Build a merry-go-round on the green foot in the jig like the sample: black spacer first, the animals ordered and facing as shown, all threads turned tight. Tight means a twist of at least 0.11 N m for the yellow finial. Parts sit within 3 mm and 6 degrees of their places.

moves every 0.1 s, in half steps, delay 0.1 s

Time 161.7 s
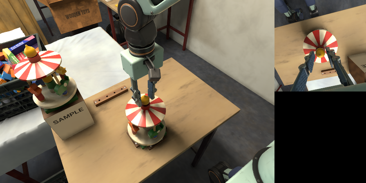C548 R500607339500600500436500423040e559489293

R497500499499400498500
R499500498499398498500
R499502498500398500500
R500500500500400500500
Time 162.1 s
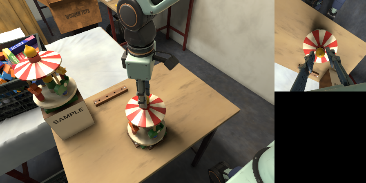C548 R500607338501600499496499400040e559490294

R502500499500398500500
R502500499500400500500
R499500498500406500500
R499500498500416500500
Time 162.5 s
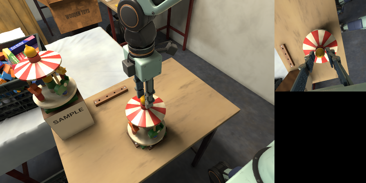C548 R500607338501600500566499425040e560489295

R500500500500436500500
R503500501500458500480
hold
R500500500500502500500
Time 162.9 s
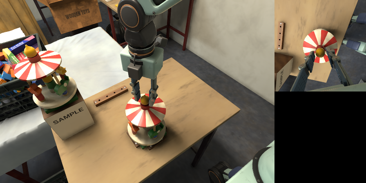C548 R500607338501600500591499458036e561489296

R498500501500520500500
R500500500500534500500
R500500500500554500500
R500500500500574500500
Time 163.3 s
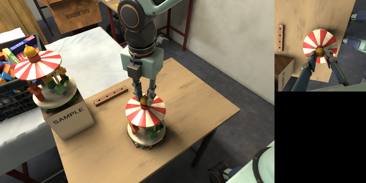C548 R500607338501600500581499442028e561489296

R498500501500588500490
R498500501500596500500
R498500501501602502500
R500500500501600502500
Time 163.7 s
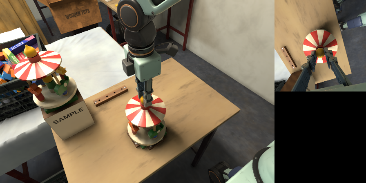C548 R500607338501600499527499404028e560489295

R501500502500600500500
R501500502500600500500
R501500502500598500500
R501500502500602500500
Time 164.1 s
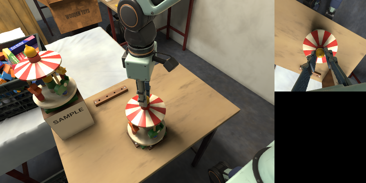C548 R500607338501600499455500411028e559490294

R501500502500602500500
R501500502501600502500
R501500502500598500500e493498488
R500500500500600500500
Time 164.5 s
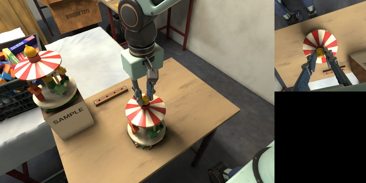C548 R500607339500600499406500466028e558489292

R502500499502600499500
R503500501500600500500
R502500499500600500500
R502500499500602500500
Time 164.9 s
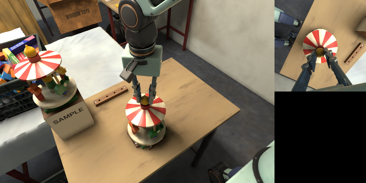C548 R500607339501600499408501539028e557489291

R502500499500600500500
R502500499500598500500
R502500499500602500500
R501500497500602500500
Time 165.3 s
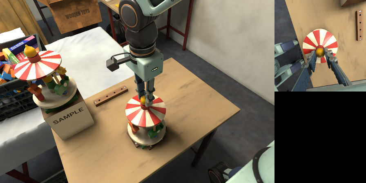C548 R500607338501600500459501591028e556490289

R501500497500592500500
R501500497500582500500
R499500498500564500500
R500500500500544500500
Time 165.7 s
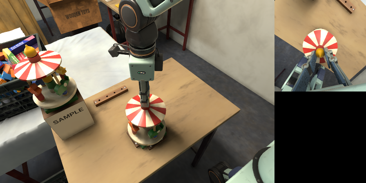C548 R500607338501600500523500597028e555490288

R500500500500522500500
hold
hold
R500500500500500500512
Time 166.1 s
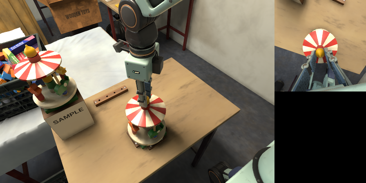C548 R500607338501600500537500593028e555490288

hold
hold
hold
R500500500500498500500
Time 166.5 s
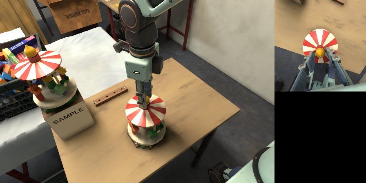C548 R500607338501600500537500593040e555490288

R500500500500486500500
R500500500500468500500
R500500500500444500500
R500500500500424500500
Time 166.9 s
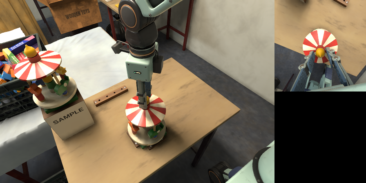C548 R500607338501600500521500598040e555490289

R501500502500410500500
R501500502500404500500
R500500500500398500500
R498500501500398500500
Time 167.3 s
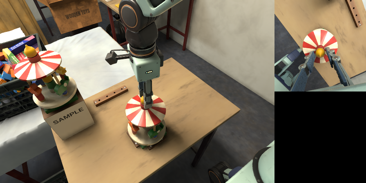C548 R501607338501600500455501589040e556489290

R498498501500400500500
R498498501500398500500
R500500500500400500500
R500500500500398500500
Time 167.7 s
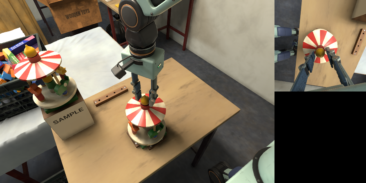C548 R500607338501600500406501534040e557489291

R500500500500400500500
R498500501500398500500
R498500501499400498500
R498500501499400498500
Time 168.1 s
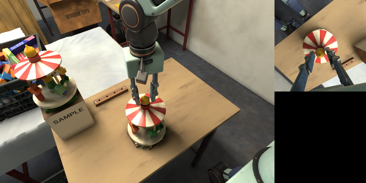C548 R500607339500600500408500460040e558489293

R499502498500400500500
R499500498500398500500
R500500500500398500500
R500500500500398500500
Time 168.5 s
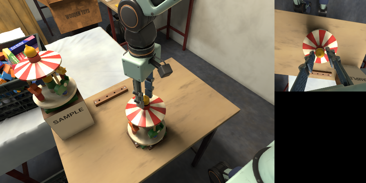C548 R500607338501600499460500408040e559489294

R501500497500398500500
R501500497502398499500
R500500500502400499500
R500500500500402500500
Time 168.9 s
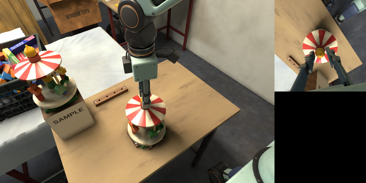C548 R500607338501600500534500406040e560489295

R500500500499408498500
R502500499499416498500
R499500498500434500500
R500500500500456500480
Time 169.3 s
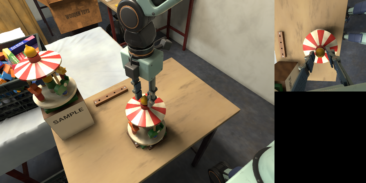C548 R500607338501600500584499446040e561489297

R500500500
R500500500500502500500
R500500500500520500500
R500500500500534500500e495500491
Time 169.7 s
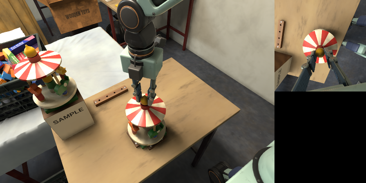C548 R500607338501600500589499455028e561489297

R500500500500556500500
R500500500501574502500
R500500500501588502500
R498500501500596500500
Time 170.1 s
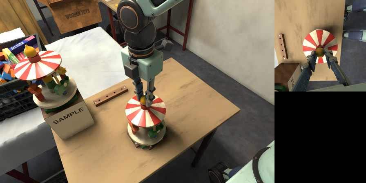C548 R500607338501600500561499421028e560490295

R498500501500600500500
R500500500501602502500
R501500502501600502500
R501500502500600500500
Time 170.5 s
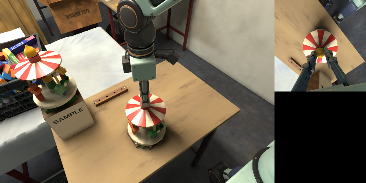C548 R500607338501600500490500401028e559490294

R500500500500598500500
R500500500501602502500
R502500499501600502500
R502500499500600500500
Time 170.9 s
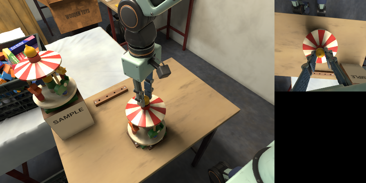C548 R500607339501600500425500434028e558490293

R502500499500600500500
R500500500500600500500
R502500499500600500500
R502500499500602500500
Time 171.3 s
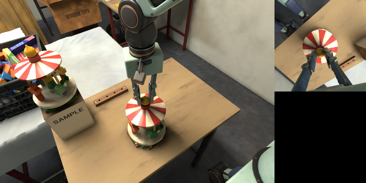C548 R500607339501600500401501511028e557490292

R502500499501602502500
R502500499501600502500
R501500497500600500500
R499500498500600500500
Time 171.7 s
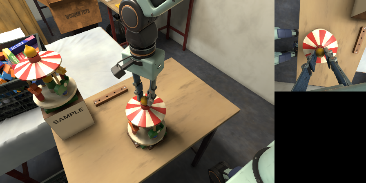C548 R501608338501600500428501570028e556490290

R499500498501602502500e491500487
R499500498501600502500
R499500498500592500500
R500500500500584500500
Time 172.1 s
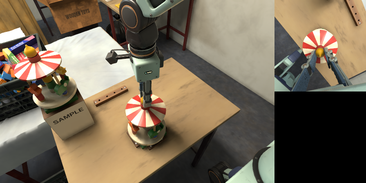C548 R500608338501600500502500600028e555490288

R499500498500564500500
R499500498501544502500
R499500498500524500500
R500500500
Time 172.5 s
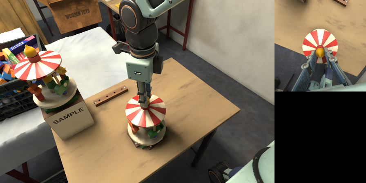C548 R500608338500600500536500593028e554490288

R500500500500500500500
hold
R500500500500500500512
hold
